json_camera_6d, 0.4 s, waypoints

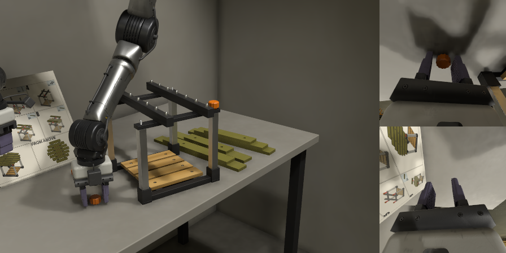R -488 51 1108, 0 94 35, 89 16 -42, 37. L -246 184 1125, 1 94 34, 94 -13 32, 42. Base. Camera 1317, -1 -94 -35
{"right": {"position": [-0.488, 0.051, 1.108], "rotation": [0.452, -0.308, 0.837, 0.892, 0.155, -0.425], "gripper": 0.037}, "left": {"position": [-0.246, 0.184, 1.125], "rotation": [-0.349, -0.317, 0.882, 0.937, -0.129, 0.325], "gripper": 0.042}, "base": [0.000, 0.000, 0.000]}

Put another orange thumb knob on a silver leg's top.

{"right": {"position": [-0.488, 0.051, 1.109], "rotation": [0.452, -0.309, 0.837, 0.892, 0.155, -0.425], "gripper": 0.037}, "left": {"position": [-0.246, 0.185, 1.126], "rotation": [-0.349, -0.325, 0.879, 0.937, -0.126, 0.326], "gripper": 0.018}, "base": [0.000, 0.000, 0.000]}
